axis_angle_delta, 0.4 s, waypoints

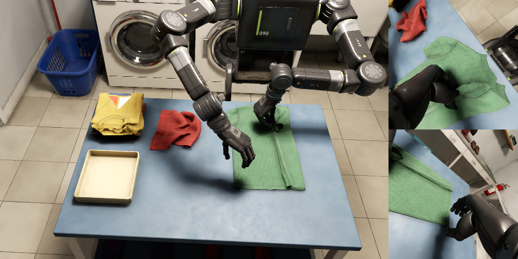R 586 -155 98, 14 0 -99, 25 97 3, 43, tips 15 18 124, 21 76 126, 4 76 125, -12 77 122, -28 78 109. L 329 -7 34, -3 47 -88, -6 88 47, 0, tips 16 -38 125, 22 -50 126, 3 -46 125, -12 -47 122, -28 -49 109. Base. Camera 1345 -282 1034, -69 -1 -73, -4 100 2

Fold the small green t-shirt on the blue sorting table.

right gripper: 4.3; thumb: 0.0 0.0 0.0; index: 0.0 0.0 0.0; middle: 0.0 0.0 0.0; ring: 0.0 0.0 0.0; little: 0.0 0.0 0.0
left position: -0.3 -0.7 0.6; thumb: 0.6 -4.6 -2.8; index: -0.4 2.8 -1.5; middle: 0.3 1.2 -0.8; little: 0.0 0.0 0.0
base: 0.0 0.0 0.0
